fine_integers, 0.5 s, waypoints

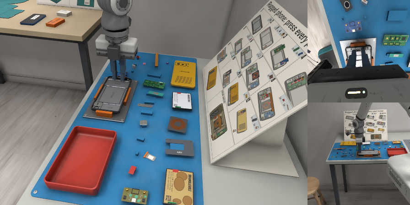R 513 268 39, 0 -1 -100, 95 -31 0, 14. Camera 502 -311 407, 17 75 -64, 98 -18 5
51328,26777,3894,25387,18449,-125,1421

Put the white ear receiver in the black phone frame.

51210,26812,3291,25388,18447,-130,1061
